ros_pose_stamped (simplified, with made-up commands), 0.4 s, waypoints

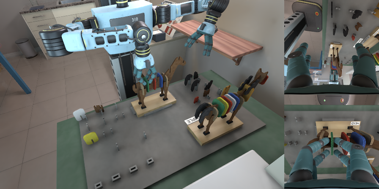R 409 -41 997, 1 2 -100, 0 100 2, 10, tips 19 -13 130, 19 13 131, -19 13 130, -19 -13 130. L 340 304 1036, 6 -42 -91, 99 14 0, 112, tips 19 66 131, 19 -66 131, -19 -66 131, -19 66 131. Base. Camera 922 -252 1419, -69 25 -68, 40 91 -7
right_pose: {position: {x: 0.4094, y: -0.0410, z: 0.9966}, orientation: {x: -0.001, y: 1.000, z: 0.010, w: 0.006}}
right_gripper: {position: 0.0102}
right_thumb: {thumb_x: 0.0187, thumb_y: -0.0129, thumb_z: 0.1302}
right_index: {index_x: 0.0186, index_y: 0.0135, index_z: 0.1306}
right_middle: {middle_x: -0.0186, middle_y: 0.0132, middle_z: 0.1304}
right_ring: {ring_x: -0.0186, ring_y: -0.0131, ring_z: 0.1304}
left_pose: {position: {x: 0.3405, y: 0.3041, z: 1.0355}, orientation: {x: 0.640, y: 0.738, z: -0.142, w: 0.163}}
left_gripper: {position: 0.1117}
left_thumb: {thumb_x: 0.0186, thumb_y: 0.0660, thumb_z: 0.1311}
left_index: {index_x: 0.0186, index_y: -0.0661, index_z: 0.1310}
left_middle: {middle_x: -0.0186, middle_y: -0.0661, middle_z: 0.1310}
left_ring: {ring_x: -0.0186, ring_y: 0.0660, ring_z: 0.1311}
base: {forward: 0.0000, left: 0.0000, turn_left: 0.000}

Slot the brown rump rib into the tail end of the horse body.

right_pose: {position: {x: 0.4088, y: -0.0421, z: 1.0141}, orientation: {x: -0.006, y: 1.000, z: 0.009, w: 0.005}}
right_gripper: {position: 0.0140}
right_thumb: {thumb_x: 0.0187, thumb_y: -0.0142, thumb_z: 0.1308}
right_index: {index_x: 0.0186, index_y: 0.0146, index_z: 0.1305}
right_middle: {middle_x: -0.0186, middle_y: 0.0149, middle_z: 0.1314}
right_ring: {ring_x: -0.0186, ring_y: -0.0146, ring_z: 0.1313}
left_pose: {position: {x: 0.3405, y: 0.3041, z: 1.0354}, orientation: {x: 0.640, y: 0.738, z: -0.142, w: 0.163}}
